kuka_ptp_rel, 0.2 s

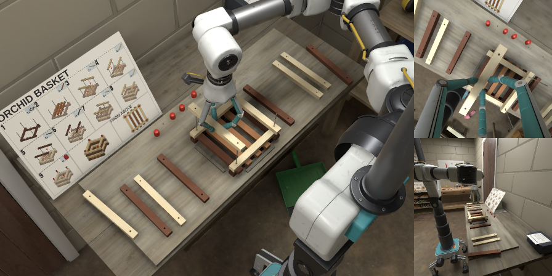R joints 87 41 -89 112 -94 89 -19, 419 -83 174, 1 1 -100, 1 -100 -1, 26, tips 0 -19 199, 17 8 199, -18 8 199. Torso joints 460. Base. Camera -75 430 1264, 38 -36 -85, -70 -71 -1

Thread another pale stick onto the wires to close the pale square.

PTP_REL {A1 -0.47, A2 0.01, A3 -0.26, A4 -0.04, A5 -0.55, A6 -0.39, A7 -0.02}
GRIP(11.2)
